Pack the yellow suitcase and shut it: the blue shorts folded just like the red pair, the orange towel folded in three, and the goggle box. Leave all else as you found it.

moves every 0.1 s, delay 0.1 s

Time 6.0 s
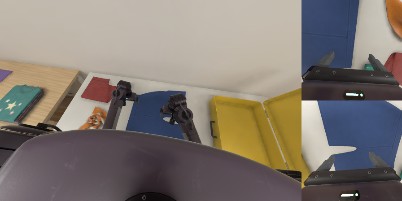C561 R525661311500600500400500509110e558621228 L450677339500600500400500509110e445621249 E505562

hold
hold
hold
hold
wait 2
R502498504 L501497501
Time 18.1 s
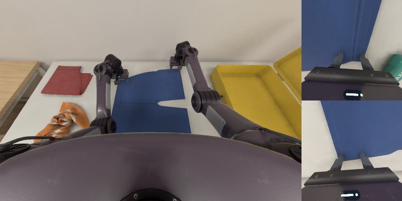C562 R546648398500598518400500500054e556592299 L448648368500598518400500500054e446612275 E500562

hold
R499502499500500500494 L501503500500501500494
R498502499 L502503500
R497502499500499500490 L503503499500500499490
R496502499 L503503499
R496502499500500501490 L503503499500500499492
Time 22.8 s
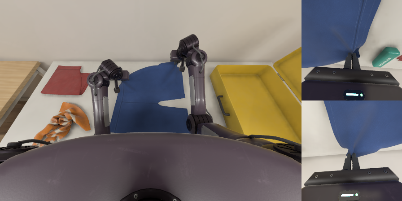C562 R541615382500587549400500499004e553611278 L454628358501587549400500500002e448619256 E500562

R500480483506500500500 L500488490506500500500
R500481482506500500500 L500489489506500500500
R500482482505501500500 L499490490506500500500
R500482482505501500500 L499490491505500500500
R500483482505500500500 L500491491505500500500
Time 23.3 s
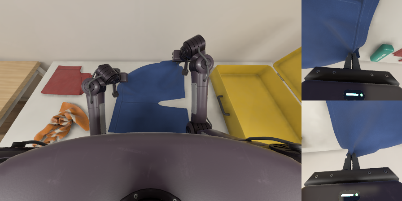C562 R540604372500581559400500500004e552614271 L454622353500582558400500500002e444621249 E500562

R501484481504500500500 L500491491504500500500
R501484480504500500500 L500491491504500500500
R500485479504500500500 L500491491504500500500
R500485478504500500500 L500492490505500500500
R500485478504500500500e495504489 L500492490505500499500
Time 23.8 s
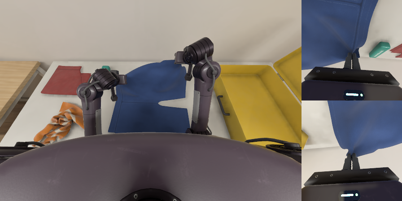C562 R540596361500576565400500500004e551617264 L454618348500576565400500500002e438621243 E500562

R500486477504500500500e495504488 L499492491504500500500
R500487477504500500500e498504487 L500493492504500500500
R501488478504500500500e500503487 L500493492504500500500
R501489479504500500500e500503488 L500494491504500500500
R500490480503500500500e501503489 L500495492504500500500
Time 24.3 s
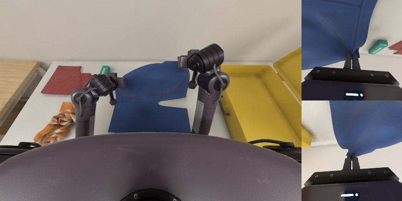C562 R541589349499570571400500499004e550619256 L454614344500571570400500500002e428620238 E500562

R500492482503501500500e501502490 L500496494503501500500
R500493485503501500500e501501491 L501497495502501500500
R501495487502500500500e501501492 L501497495502500500500
R501496490e501501494 L500498496502500500500
R500497492501500500500e501501496 L500499497
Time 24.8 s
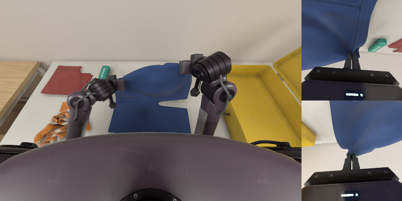C562 R541586342500567574400500500004e550620251 L454613342501568574400500500002e417617236 E500562

Re501501498
R501499498 L501499498
hold
hold
hold
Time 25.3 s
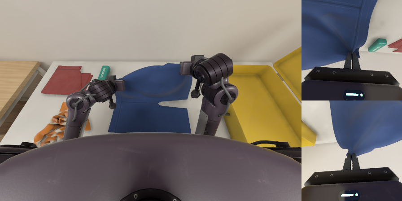C562 R541585341500567574400500500004e550621250 L454613341501568574400501501002e417617235 E500562

hold
hold
R501500500
hold
R501499499
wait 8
R501499500 L500499500
R501499501 L500499501 B499500500
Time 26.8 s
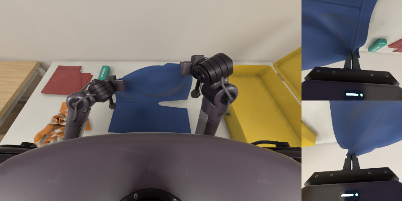C562 R541585341500567574400500500004e550621250 L454613342501568574400501501002e417617235 E500562

R500500501 L500499502 B497500500
R500499502 L501499502 B496500500
R501498502 L501499503 B495500500
R501499504 L500499504 B495500500
R500500506 L500499505 B494500500
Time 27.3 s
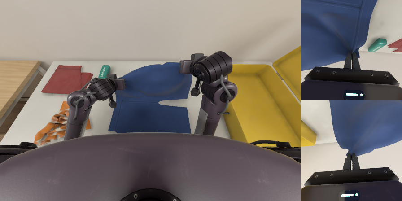C562 R541585343500567574400500500004e550620252 L454613344501568574400501500002e418617237 E500562

R500500506 L500499507 B493500500
R501499506 L501499507 B492500500
R501498507 L501499507 B491500500
R500499509 L500499508 B490500500
R500499509 L500499510501500500500 B489500500
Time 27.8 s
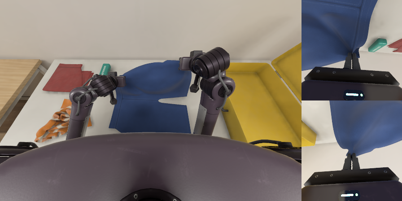C562 R541585348500567574400500500004e551620255 L454613348501568574400501501002e419617241 E500562

R501499510 L500499510 B489500500
R501499510 L500499510 B488500500
R501499511 L500499511e501499515 B487500501
R501499512 L500498512e500498516 B487500501
R500499513 L500499513 B487500500
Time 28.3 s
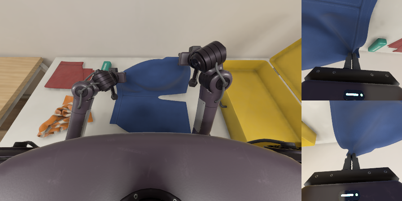C562 R541585355500567574400500500004e551618261 L454613355501567574400500500002e417616248 E500562

R500500513 L501499513 B486500500
R501499513 L501499513 B485500500
R501499513 L501499513 B484500500
R500498514 L500498514 B484500500
R500499514 L500498515 B484500500
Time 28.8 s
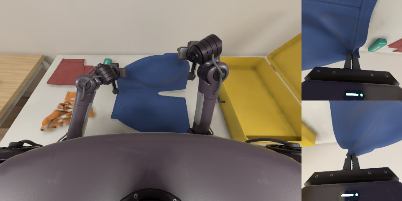C562 R541585363500567574400500500004e553616266 L454613363501567574400501500002e417615255 E500562

R501499515 L500499515 B484500500
R501499515 L500499515 B484500500
R500499515 L500499515 B484500500
R500499515 L500499515 B483500500
R501499515 L500499516 B483500500
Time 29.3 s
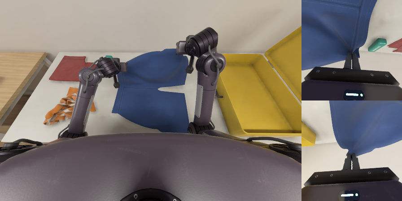C562 R541586372500567574400500500004e555613272 L454613372501567574400501500002e417613262 E500562

R500498515 L500498515 B483500501
R500499515 L500498515 B483500501
R500499515 L501499515 B483500500
R501499515 L501499515 B483500500
R501499515 L500499515 B484500500
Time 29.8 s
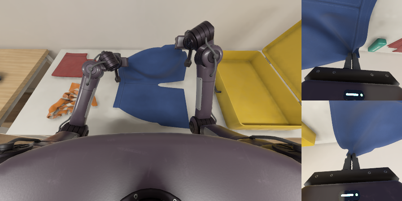C562 R541586381500567574400500500004e557610278 L454613382501567574400501500002e417610269 E500562

R500498514 L500499514 B484500500
R500499514 L500498514 B484500500
R501499514 L500498514 B485500500
R501498513 L501498513 B485500500
R500499513 L501499513 B485500500
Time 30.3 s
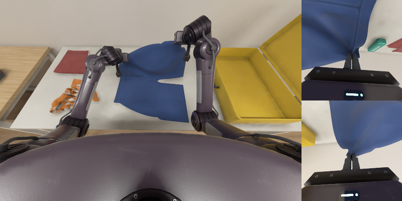C562 R541585390500567574400500500004e558606284 L454613390501567574400501500002e418606275 E500562

R500499512 L500499512 B486500500
R501498511 L500498512e499491513 B487500500
R501499511 L500499512 B488500500
R500499511 L499499511 B488500500
R500499510 L501499509 B488500501
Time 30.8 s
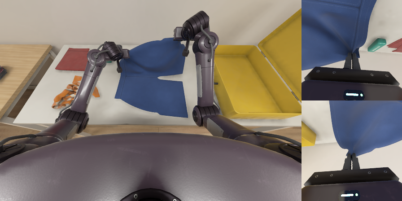C562 R541585397500567574400500500004e560603288 L454613397501567574400501500002e418603281 E500562

R500498508 L501498508 B489500501
R500498507 L500498508 B490500500
R500499508 L500499508 B491500500
R501500507 L500499507 B492500500
R501499506 L501499506 B493500500
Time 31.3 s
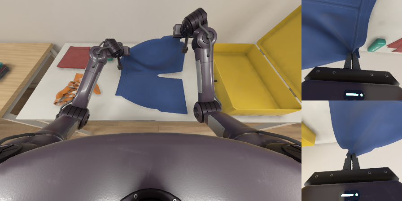C562 R540585402500567574400500500004e560600291 L454613403501567574400501500002e419600284 E500562

R501498505 L501499505 B494500500
R500498504 L500498504 B495500500
R500499503 L500499503 B495500500
R500499502 L500499502 B496500500
R501499500 B497500500
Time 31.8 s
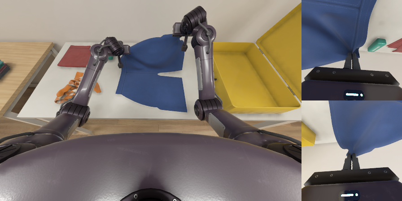C562 R540585405500567574400500500004e560598292 L454613405501567574400501501002e420599286 E500562

R501499500 L500499500
L500499500
hold
hold
hold
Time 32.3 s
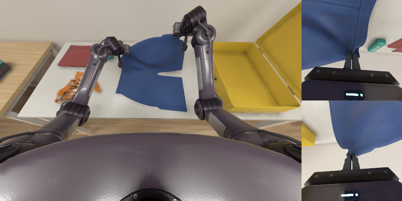C562 R541585405500567574400500500004e561598292 L454613406501567574400501500002e420599286 E500562

hold
hold
hold
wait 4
R500499496 L500498497
R500499493 L500498494
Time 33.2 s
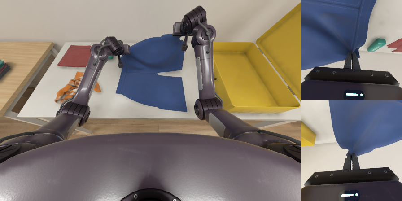C562 R540585405500567574400500500004e560598292 L454613405501567574400501501002e420599286 E500562

R501498490 L500498491
R501498488 L501497490501500500500
R500498487501500500500 L501497489
R500498485 L501497487
R500499482 L501497485
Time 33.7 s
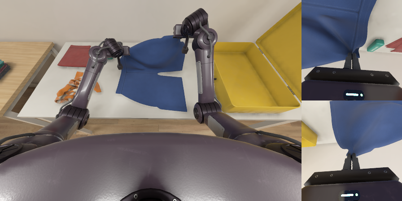C562 R541585399500566575400500500004e560602288 L454612400501567575400501501002e418602282 E500562

R500498480 L500497484501500500500
R500498478501501500500 L500498483
R500498477 L501498482501500501500
R500499475501500500500 L501498481501500501500
R500499474501500500500 L500498481501500500500
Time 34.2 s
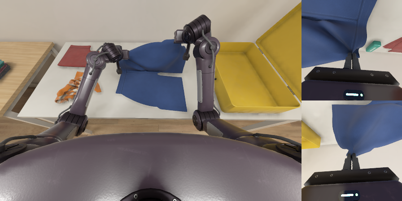C562 R540584387500565576400500500004e559608281 L454611391500565576400500501002e416605276 E500562

R500499474 L500498481501500500500
R500500474501500500500 L500499482501499500500
R500501475 L500501483501499500500
R501503474 L501502483501500500500
R501505474 L501502484
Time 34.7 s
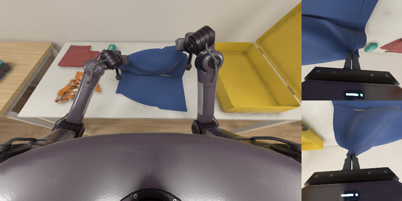C562 R540585373500564577400500500004e559614271 L454611382500564577400500500002e413608268 E500562

R500506474501500500500 L500502484501500500500
R500507474 L500504484
R501509474 L500505485501500500500
R501510475501500500500 L500505486
R500511475 L500506486
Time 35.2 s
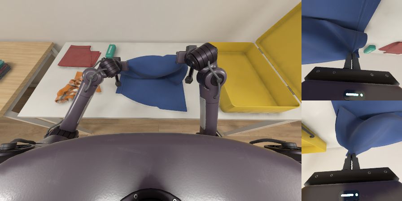C562 R540590359500563578400500500004e564619258 L454614374500563578400500500002e407608261 E500562

R500512476 L501507486501500500500
R501512477501501500500 L500507486
R500512477 L500507486e484491493
R500512478e523496478 L500506487501500500500e484491494
R501513479e522495479 L500507488
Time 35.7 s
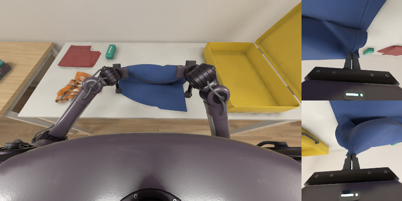C562 R540597347500562579400500501004e578618244 L454618367500561579400500500002e399604256 E500562

R500514480 L500509488
R500515480 L500509488
R500516481 L501510488
R499516483e542473503 L501510489
R498516485500499500500e534474518 L500509491
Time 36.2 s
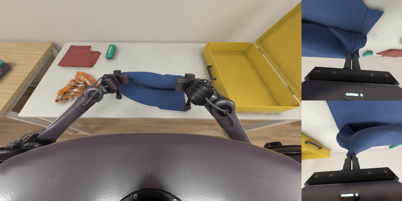C562 R540606337501561579400500501004e601606240 L454624361500561579400500500002e392600253 E500562

R497514487e530474529 L499509492
R499513489e527470532 L500508493
R497512490e524465534 L500506494
R498512490e522459537 L500505494
R499511491500499500500e517456535 L499505494
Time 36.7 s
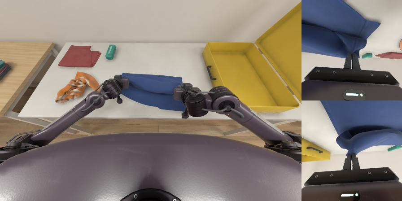C562 R539613331500561579400500500004e617585258 L454628357500561579400500500002e389597252 E500562

R500510493e512459530 L500505495
R502510493499500500500e507462525 L500504496
R501509493e504464524 L500503496
R501509493e499465524 L500503496
R501511493e495465526 L500505496
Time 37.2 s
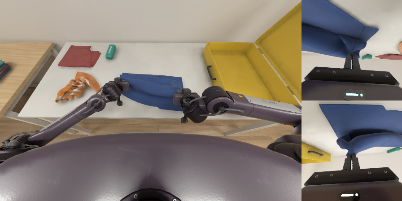C562 R539618328500561579400500500004e620564273 L454631355500561579400500500002e387595251 E500562

R501512493499501500500e489463530 L500505496
R502514492e484466531 L500506495e497499500
R502515491e480471531 L500506495e497502500
R502519490e476477530 L500508494e497502500
R502520490e474483528 L500506494
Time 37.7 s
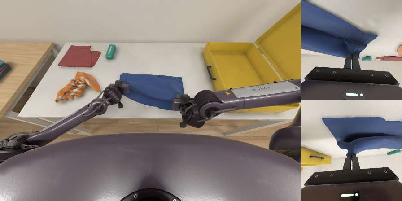C562 R539626323500562579400499500004e610546290 L454634353500561579400500500002e386594251 E500562

R501519491e474490524 L500507494
R501517492e477494520 L500506495
R501515493e480498515 L501506496
R500514494e483501512 L501505496
R499512495e485501510 L501503497
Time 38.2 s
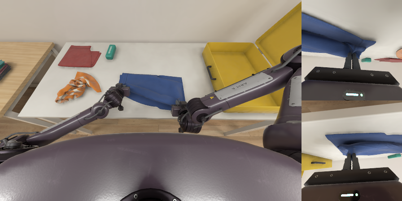C562 R540636320500562579400500501004e598543301 L454638351500561579400500500002e386593251 E500562

R500510496e487499508 L501503497
R500507497e490499506
R500504497e493499504 L500501498
R500502498e496499502
Re498500501
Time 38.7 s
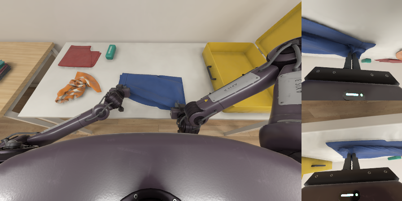C562 R540640319500562579400500501004e593544304 L454640351500561579400500500002e386593250 E500562

L501500499
hold
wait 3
R500500499
Re494495503
Re491494505
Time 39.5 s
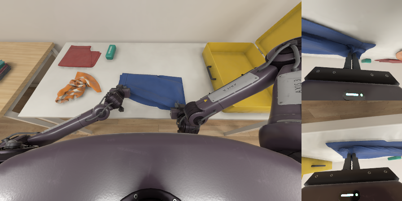C562 R540640319500562578400500501004e592543304 L455640351500561579400500500002e386593251 E500562

R499499499e492495504 Le502495501
Re495498503
hold
hold
hold
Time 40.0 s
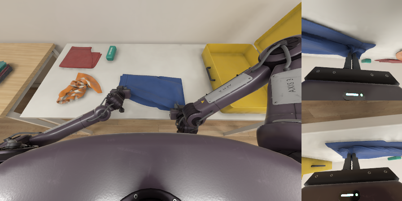C562 R539642319500562579400500501004e590545306 L455643351500561579400500500002e386594251 E500562

R500496501 L500498501
R500493504 L500496502
R501491507 L500495503
R501489509 L501494504
R501486511 L501493506
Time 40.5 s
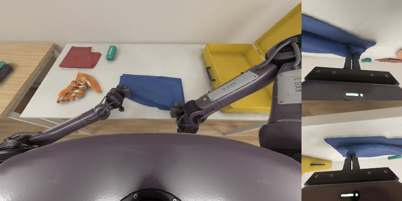C562 R540639322500562579400500501004e593541304 L455641352500561579400500500002e387594251 E500562

R500483513e521489487 L500492508499500501500
R501481516e531493478 L499491509
R501479518500500500500e535502473 L500489510
R499478519e535516469 L501489510
R499477520499500500500 L500489511499500500500
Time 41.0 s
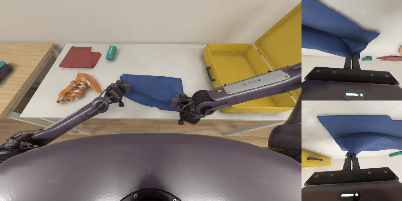C562 R540629332501562578400500501004e610542291 L454636358500562578400499500002e389596253 E500562

R500477520 L500489511
R502477520 L500489511
R500477521 L500489512
R500478521e496493507 L499489512499500500500
R500478521500500500500 L499488511
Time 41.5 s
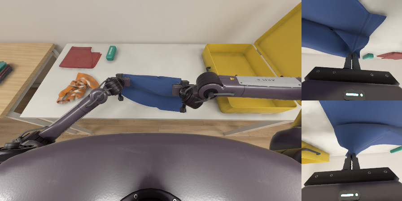C562 R540617343501563577400500500004e614549285 L454630365500564577400499500002e394601255 E500562

R500477521499500500500 L500488511
R500478520 L501488511499500500500
R500478520 L500488512e513506511
R500478520 L500488512e511504512
R500478520 L500488512
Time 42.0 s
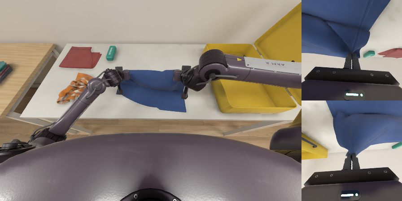C562 R540605355500564577400500500004e612544288 L454624372500565576400499500002e400604260 E500562

R500478521499500500500 L500488511
R500479521 L500487512499500500500
R500479521 L500488512
R500479521500500500500e494491505 L500488512
R500478521e493489506 L500488512
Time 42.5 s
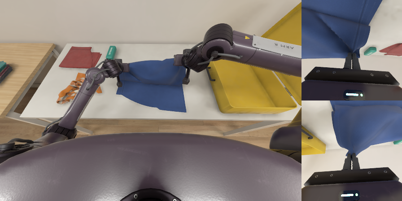C562 R540594368500565576400500500004e610540290 L454618379500566576400500500002e408607266 E500562

R500479520500500500500 L500487512499500500500
R500479520499500500500 L500487512
R500480521 L500488512
R500482519 L500489510
R500484516 L500489509500500500500
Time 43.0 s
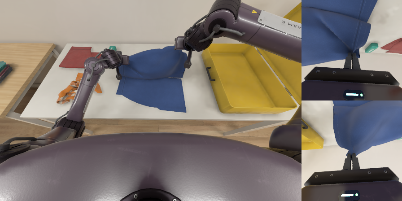C562 R540583380500566575400500500004e606536293 L454612386500566575400500500002e415606273 E500562

R500486512 L500491507
R500488510500500500500 L500493506
R500491508 L500494505
R500493505 L500495503500500500500
hold
